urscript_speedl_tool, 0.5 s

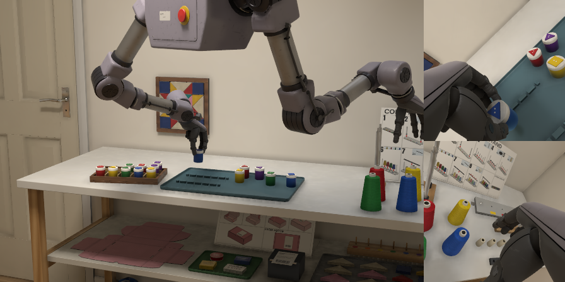R 588 347 1754, 0 100 0, 79 0 61, 96, tips 15 -12 123, 26 105 124, 5 106 125, -16 106 122, -40 102 103. L -53 487 2200, 0 100 -1, -53 -1 -85, 30, tips 15 -24 124, 23 -70 126, 5 -69 125, -12 -42 56, -28 -40 51. Base. Camera 610, 0 20 98, 100 0 0

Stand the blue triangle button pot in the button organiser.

speedl(in_tool([0.000, 0.000, 0.000, 0.00, 0.00, 0.00]), a=5) # right
rq_move(0) # right
set_thumb([0.000, 0.000, 0.000]) # right
set_index([0.000, 0.000, 0.000]) # right
set_middle([0.000, 0.000, 0.000]) # right
set_ring([0.000, 0.000, 0.000]) # right
set_little([0.000, 0.000, 0.000]) # right
speedl(in_tool([-0.133, 0.010, 0.000, 0.01, 0.00, -0.72]), a=5) # left
rq_move(213) # left
set_thumb([0.000, 0.000, 0.000]) # left
set_index([0.000, 0.000, 0.000]) # left
set_middle([0.000, 0.000, 0.000]) # left
set_ring([0.000, 0.000, 0.000]) # left
set_little([0.000, 0.000, 0.000]) # left
set_base([0.000, 0.000, 0.000])
